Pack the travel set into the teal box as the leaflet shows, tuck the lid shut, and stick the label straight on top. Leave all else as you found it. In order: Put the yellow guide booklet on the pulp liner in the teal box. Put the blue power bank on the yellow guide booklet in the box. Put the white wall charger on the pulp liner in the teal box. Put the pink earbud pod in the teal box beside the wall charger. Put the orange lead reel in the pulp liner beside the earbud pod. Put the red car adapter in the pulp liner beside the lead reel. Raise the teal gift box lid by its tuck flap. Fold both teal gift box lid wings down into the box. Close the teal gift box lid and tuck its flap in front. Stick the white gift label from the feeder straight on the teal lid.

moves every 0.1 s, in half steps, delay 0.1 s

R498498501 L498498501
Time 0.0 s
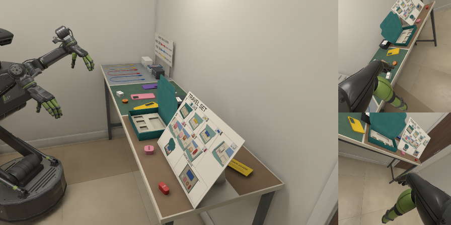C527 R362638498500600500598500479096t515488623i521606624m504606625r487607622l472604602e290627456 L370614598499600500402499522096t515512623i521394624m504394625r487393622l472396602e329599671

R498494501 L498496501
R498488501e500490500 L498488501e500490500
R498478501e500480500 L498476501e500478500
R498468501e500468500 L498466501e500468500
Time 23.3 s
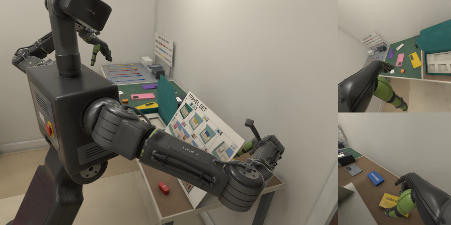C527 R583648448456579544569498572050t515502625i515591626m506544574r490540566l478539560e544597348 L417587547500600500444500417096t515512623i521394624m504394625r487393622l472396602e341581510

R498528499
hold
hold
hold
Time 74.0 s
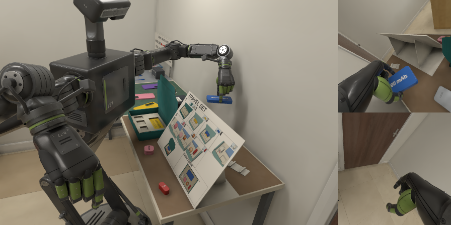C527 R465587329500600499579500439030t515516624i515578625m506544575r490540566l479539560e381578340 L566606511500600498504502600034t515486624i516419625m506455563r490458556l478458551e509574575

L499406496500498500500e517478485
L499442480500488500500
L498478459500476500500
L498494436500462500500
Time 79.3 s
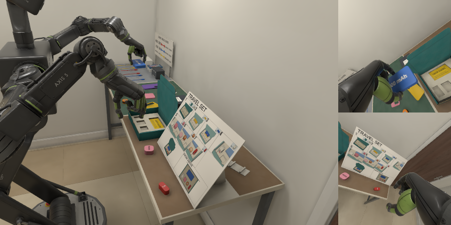C527 R475586409500600499599500513030t515516624i515578625m506544575r490540566l479539560e408578357 L460590566504600502408505462034t515486624i515419625m506455563r490457556l478458551e376554605

L507518488
L514538474
L523560461500502500500
L531574453
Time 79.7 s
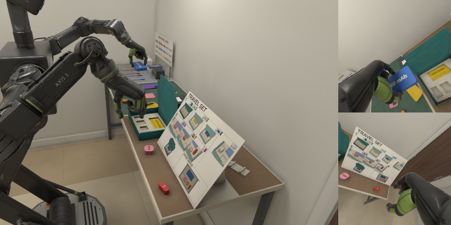C527 R475587409500600499599500513030t515516624i515578625m506544575r490540566l479539560e408578357 L463597563504600502408505462034t515486624i515419625m506455563r490457556l478458551e381557603

L535584445501502498500
L536588441e562534467
L536590441499502498500e562536461
L537590443499502498500e558540460
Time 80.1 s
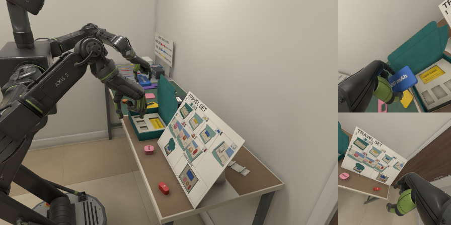C527 R475587409500600499599500513030t515516624i515578625m506544575r490540566l479539560e408578357 L471616550504600503407505463034t515486624i515419625m506455563r490457556l478458551e395565596

L535590443499504498500e560546451
L536588441e557550448
L537590443499502498500e555554442
L536588447501502498500
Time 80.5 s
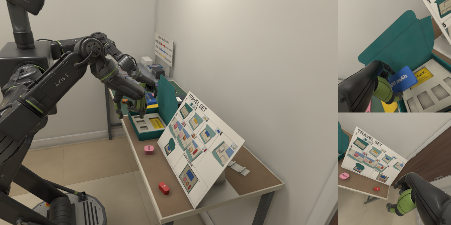C527 R475586409500600499599500513030t515516624i515578625m506544575r490540566l479539560e407578357 L480636537505600503406505465034t515486624i515419625m506455563r490457556l478458551e407575585

R496498501 L526582466501502498500
L518574483
L512558499
L507538504e505520488
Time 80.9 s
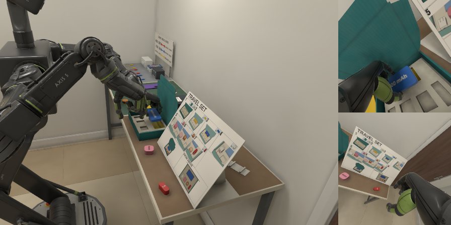C527 R475587409500600499599500513030t515516624i515578625m506544575r490540566l479539560e407578357 L486654530505600503406506466034t515486624i515419625m506455563r490457556l478458551e412586577

L501520504
hold
hold
hold
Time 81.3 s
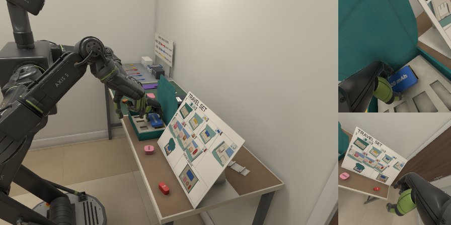C527 R475587409500600499599500513030t515516624i515578625m506544575r490540566l479539560e408579357 L487658531506600503406507466034t515486624i515419625m506455563r490457556l478458551e412587577

hold
hold
L499496502
L497496503
L497496503
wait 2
L503498503
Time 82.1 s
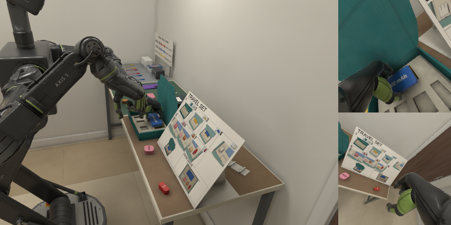C527 R475587409500600499599500513030t515516624i515578625m506544575r490540566l479539560e408579357 L487658531506600503406507466034t515486624i515419625m506455563r490457556l478458551e412587577

L509500504500498500500
L511504503498498501500
L509504502
L505508503499498498500
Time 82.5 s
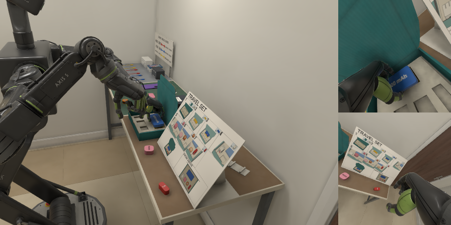C527 R475587409500600499599500513030t515516624i515578625m506544575r490540566l479539560e408579357 L490659531505600502406506465034t515486624i515419625m506455563r490457556l478458551e412588576

L501510502
L496506501
hold
hold
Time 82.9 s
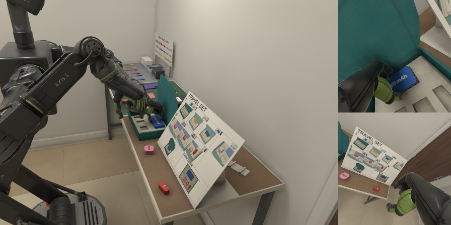C527 R475587409500600499599500513030t515516624i515578625m506544575r490540566l479539560e408579357 L490661531506600502407507465034t515486624i515419625m506455563r490457556l478458551e412590575

hold
L498498501t500491499i501509499
Lt499500500i500501500
Lt500502500i500498500
Lt500504500i500496500
Lt500505500i500495500m500501503r500501502l500501501
Li500497500m500501506r500500504l501503503
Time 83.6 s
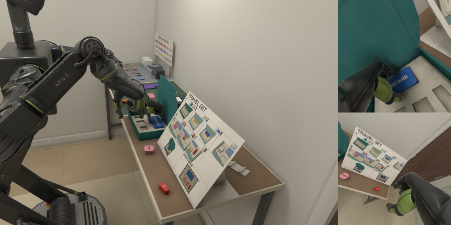C527 R475587409500600499599500513030t515516624i515578625m506544575r490540566l479539560e408578357 L490661531506600502407507465039t515490624i515416625m506455563r490457556l478458551e413590575

Lm500500507r500501505l500501504
Lm500500506r500501503l501501503
Lm500500505r500503504l501501506
Lm500500504r500502504
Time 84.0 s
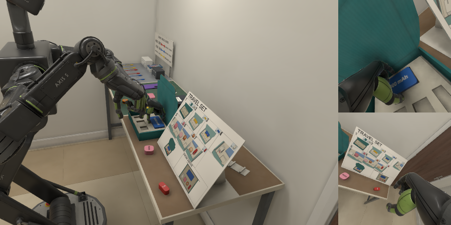C527 R475587409500600499599500513030t515516624i515578625m506544575r490540566l479539560e408578357 L490661531506600502407507465043t515493624i515414626m506456571r490458561l478460555e413590575

L492486500t500499500
L480464495r500500502
L465450507500492500500m500500501r500500502
L448448530499478502500r500500501e482466534
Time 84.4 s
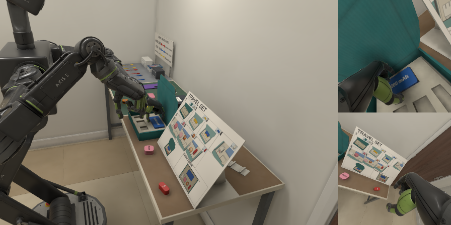C527 R475587409500600499599500513030t515516624i515578625m506544575r490540566l479539560e408578357 L488658531506600502407507465043t515493624i515414626m506456574r490460565l479461559e412588576

L438460557499464502500e474470542
L435480583499452502500e471486541
L433496600499444502500e464498545
L434500604499442502500e462502543
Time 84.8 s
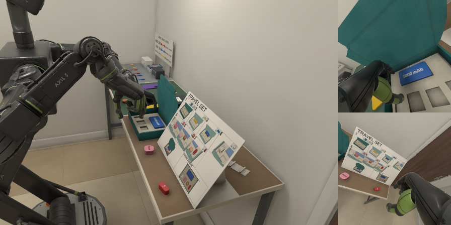C527 R475587409500600499599500513030t515516624i515578625m506544575r490540566l479539560e408579358 L474650545505600503421505438043t515493624i515414626m506456574r490460566l479461559e404582588

L432498605499440502500e459502542
L432500605499440502500e457506540
L432500605499440502500e454506539
L432502605499440502500e454500537
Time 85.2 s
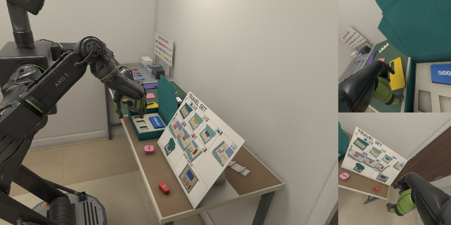C527 R475587409500600499599500513030t515516624i515578625m506544575r490540566l479539560e408578357 L460650567502600503455504411043t515493624i515414626m506456574r490460566l479461559e394583598

L432498605499442502500
L432498605498442501500
L432500605498440501500
L434500602499442502500e451502525
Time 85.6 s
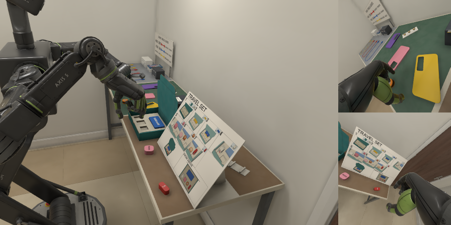C527 R475587409500600499599500513030t515516624i515578625m506544575r490540566l479539560e408579357 L448650587501600502493502400043t515493624i515414626m506456574r490460566l479461559e385583604

L434498604500442500500e450498523
L432498605500442500500e450498521
L435500598498446501500e453498518
L441498590498450499500
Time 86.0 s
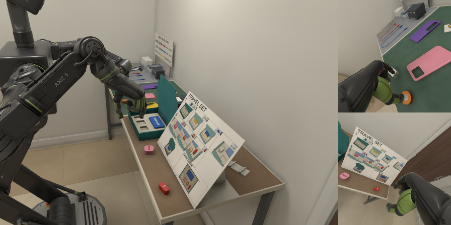C527 R475587409500600499599500513030t515516624i515578625m506544575r490540566l479539560e407578357 L432650612499600501541501409043t515493624i515414626m506456574r490460566l479461559e370583610

L453500572499460498500
L469504547500474500500
L482504525501486502500
L492502508
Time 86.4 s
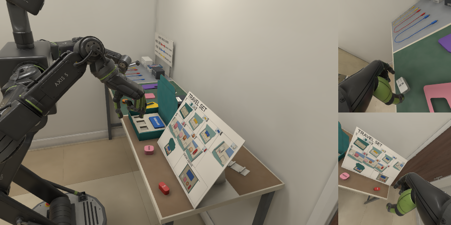C527 R475586409500600499599500513030t515516624i515578625m506544575r490540566l479539560e408579357 L423651626500600499563500423043t515493624i515414626m506456574r490460566l479461559e366584612

L496500501502498499500
L498498499
hold
Lt500501500i500499500
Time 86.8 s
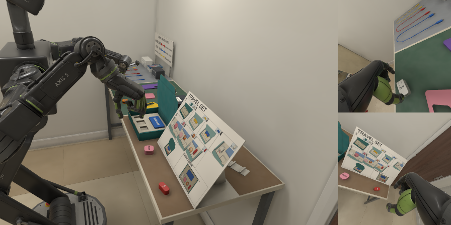C527 R475586409500600499599500513030t515516624i515578625m506544575r490540566l479539560e408579357 L423651626500600500565500424043t515493624i515414626m506456574r490460566l479461559e365584612

Lt500505501i502494501m499499512
Lt500512500i505487500m498488532
Lt500516499i506485499m499459547
Lt500514498i506489499m501446538
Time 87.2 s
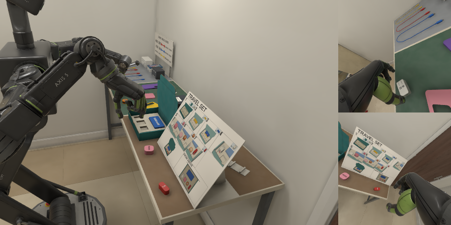C527 R475586409500600499599500513030t515516624i515578625m506544575r490540566l479539560e408579357 L423651626500600500565500424066t515504625i519401626m504444608r490460566l479461559e366584612

Li504493498m502451517
Lm502472502
hold
hold
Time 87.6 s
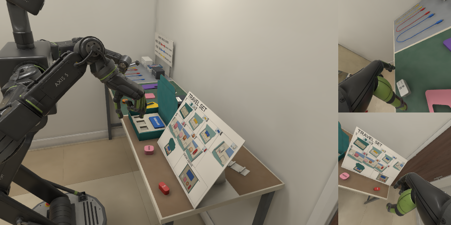C527 R475586409500600499599500513030t515516624i515578625m506544575r490540566l479539560e408579357 L423651626500600500565500424096t515512623i523398626m506395625r490460566l479461559e366584612

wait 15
Lt500498501i501498500m500502501
L498502499t500484501i501509499m500513500
L499506498t500489501i501510500m500512500
L499510498t500488501i500510500m500511500
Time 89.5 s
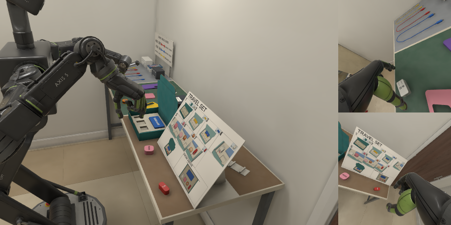C527 R475586409500600499599500513030t515516624i515578625m506544575r490540566l479539560e408579357 L423651626500600500565500424087t514505624i524404626m506402626r490460566l479461559e366585612

L498508499i500504500m500505500
L497508497i500504500m500505500
L497508497499498498500t500498498i500503500m500505500
L497508497t500503500m500503500
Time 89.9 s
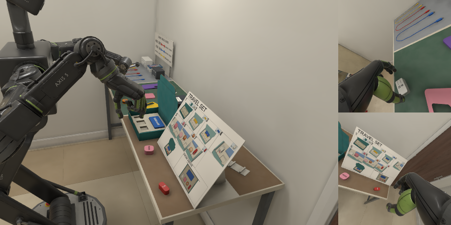C527 R475586409500600499599500513030t515516624i515578625m506544575r490540566l479539560e408579357 L423654625500600500565500424071t515496625i524411626m506410625r490460566l479461559e366586611

L498508499t501495500i500506500m500506499r500499498l500499498
L499510498t500499500i500501500m500501500r500499500l500499500
L498512499t501492500i500502500m500503500r500500499l500500499
L497514497500498500500t500499499m500500501r500500501l500500501
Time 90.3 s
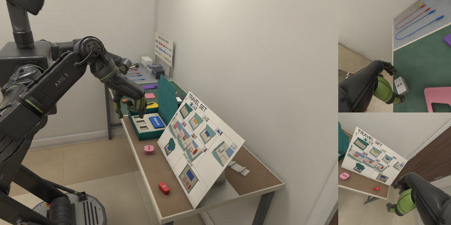C527 R475586409500600499599500513030t515516624i515578625m506544575r490540566l479539560e408579357 L423656625500600500565500424064t515494625i524415626m506414625r490459565l479460559e366587611

L497520497t500498499
L499526498t500497500i500503500m500503500
L498526501t499500500i500499500m500500499
L498516501t500501500i500499500m500499500
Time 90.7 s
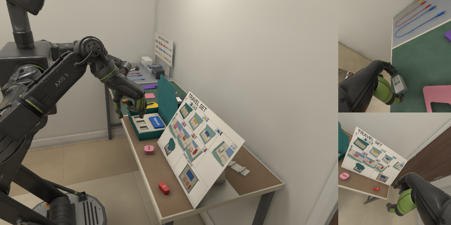C527 R475586409500600499599500513030t515516624i515578625m506544575r490540566l479539560e408579357 L423661624500600500566500425059t515490624i524416626m506416626r490459566l478461559e368589611

Lm500498500
L498498499
Lt500494500i500505500m500506500
Lt500498500i500500499m500501500
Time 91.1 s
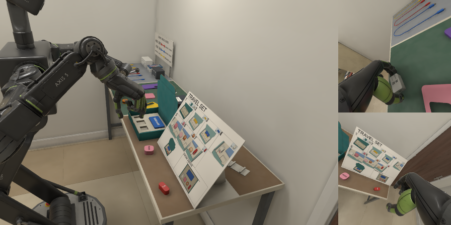C527 R475586409500600499599500513030t515516624i515578625m506544575r490540566l479539560e408579357 L423663624500600500566500425062t515492624i524415626m506415625r490459566l478461559e368590610

Lt500492500i500503500m500503500r500500499l501500499
Lt500496500i500505500m500505500r500500501l501500500
Lt500496500i500505500m500505500
Lt500496500i500505500m500505500
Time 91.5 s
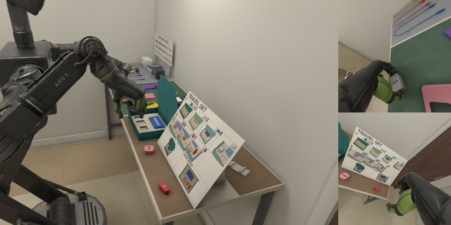C527 R475586409500600499599500513030t515516624i515578625m506544575r490540566l479539560e408579357 L423663624500600500566500425049t515485624i524421625m506421626r490459566l479461559e368590611

Lt500501500i500505500m500502500
Lt500494499i500503500m500503499r500500499
Lt501487498i499505499m500506498r500500497l500500498
Lt501481497i499506499m500507498
Li499507499r500500497l500500497
